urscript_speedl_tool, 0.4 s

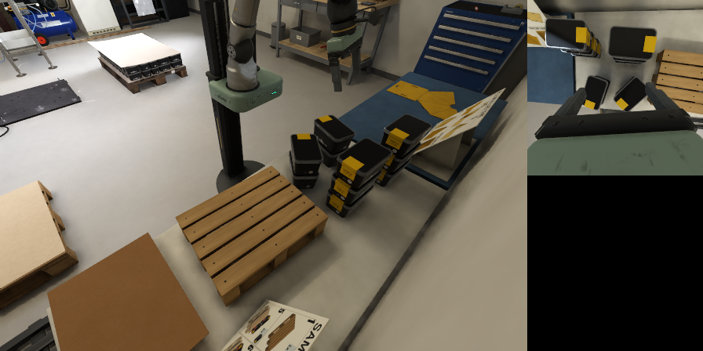R 250 307 689, 29 95 -14, -63 8 -77, 110. Base. Camera 1484, 0 73 69, 100 0 0

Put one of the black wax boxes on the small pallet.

speedl(in_tool([0.040, 0.011, 0.053, -0.18, 0.21, 0.65]), a=5)
rq_move(0)
set_base([0.000, 0.000, 0.000])
